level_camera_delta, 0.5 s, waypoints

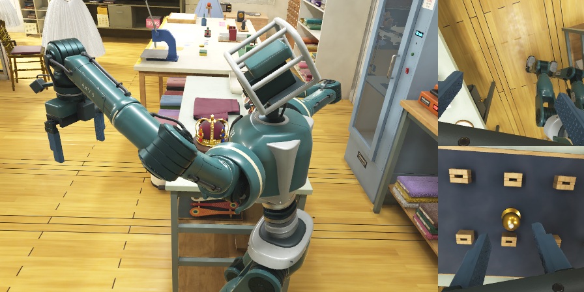R 247 776 1577, -1 100 0, -30 0 95, 50. L -297 413 725, 0 100 0, 48 0 88, 110. Base. Camera 870, 2 48 88, 100 -5 0

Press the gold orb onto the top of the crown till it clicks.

R506517499500504500500 L500500500 B500500500
